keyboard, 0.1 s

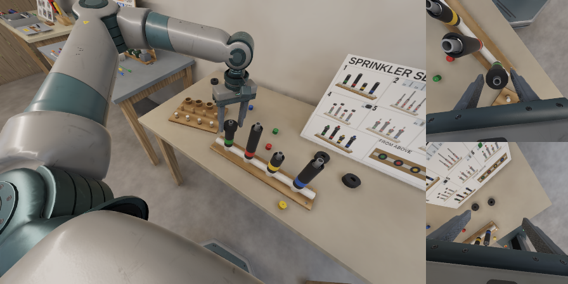R 566 150 240, 0 100 0, 9 0 -100, 128. L 66 416 427, 0 100 0, -95 0 -32, 66. Base. Camera 568, 0 77 64, 100 0 0

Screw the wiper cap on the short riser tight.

L> q11
